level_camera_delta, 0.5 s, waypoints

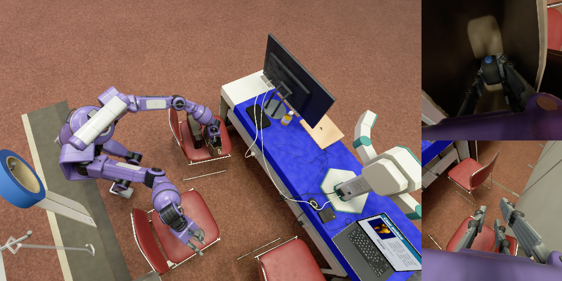R 48 1128 44, 49 76 -42, -65 0 -76, 27. L 165 1684 867, 0 100 0, -96 0 -29, 32. Camera 2215, 8 89 45, 100 -9 0

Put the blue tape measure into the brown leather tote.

R500500500 L500500501500500500512
